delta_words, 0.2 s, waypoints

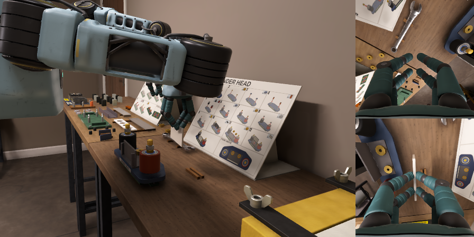R 3 190 795, 1 100 0, 95 -1 31, 0, tips 19 -7 130, 19 7 131, -19 8 130, -19 -6 130. L -67 127 1032, 0 100 0, -49 0 -87, 7, tips 19 12 131, 19 -11 131, -19 -11 131, -19 11 131. Base. Camera 334, 1 21 98, 100 -3 0

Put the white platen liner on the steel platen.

R left 63 up 20 away 2 ccw 4t500524485i500463472m500466475r500533475 L right 0t500500500i500500500m500500500r500500500 B500500500
